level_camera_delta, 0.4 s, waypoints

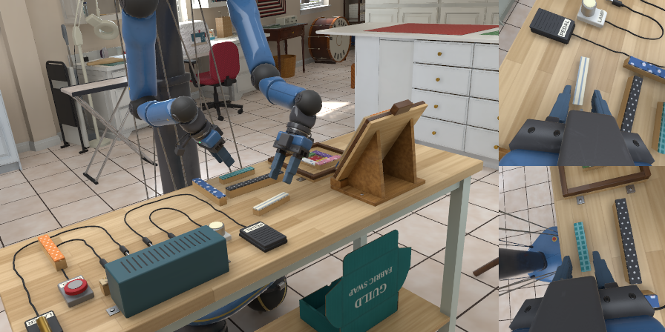R -116 509 1369, 43 84 31, 58 0 -82, 41. L 49 508 1197, -42 81 -40, -70 0 72, 41. Camera 585, -3 36 93, 100 8 0

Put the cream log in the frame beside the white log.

R500500501 L466545465500501500500
